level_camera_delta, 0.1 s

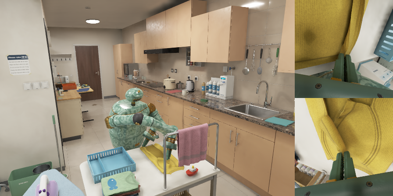R 129 770 1285, -25 86 -44, 72 46 51, 4. L -57 790 1542, -54 80 -26, -72 -60 -35, 3. Base. Camera 824, -1 22 97, 100 3 0

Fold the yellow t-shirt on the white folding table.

R514509508500496504496 L504504502497500506497 B500500500
